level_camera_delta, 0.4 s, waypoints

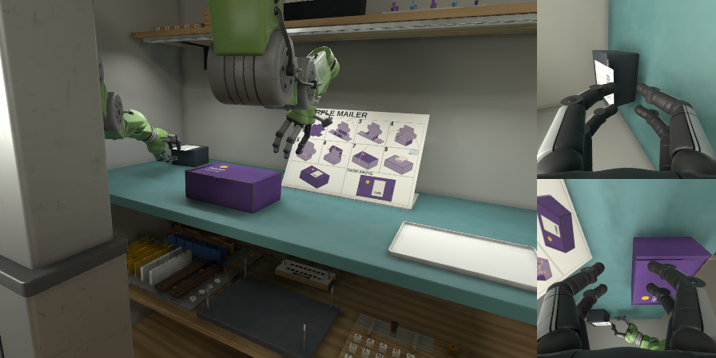R 64 166 1002, -30 94 18, -50 1 -87, 60, tips 18 -38 147, 18 38 147, -18 38 147, -18 -38 147. L -373 250 1344, 30 51 81, -16 86 -48, 26, tips 19 21 147, 18 -21 146, -18 -21 147, -18 21 146. Base. Camera 320, 1 25 97, 100 -3 0

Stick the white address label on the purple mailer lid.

R500500500500500500501t500500500i500500500m500499500r500500500 L513491533501501500501i500500500m500500500r500500500 B500500500
